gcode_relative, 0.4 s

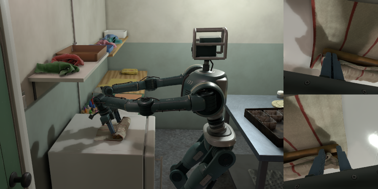R 557 -79 35, -32 1 -95, 0 -100 -1, 28. L 565 108 40, -32 0 -95, -1 -100 0, 2. Base. Camera 280 1583 773, 7 -95 -32, -100 -8 0

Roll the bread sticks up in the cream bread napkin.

T1 G91 G1 X10.4 Y-1.8 Z-2.4 A0.1 B-3.7 C0.0 S27.5
T2 G91 G1 X0.0 Y0.0 Z0.0 A0.0 B0.0 C0.0 S0.0
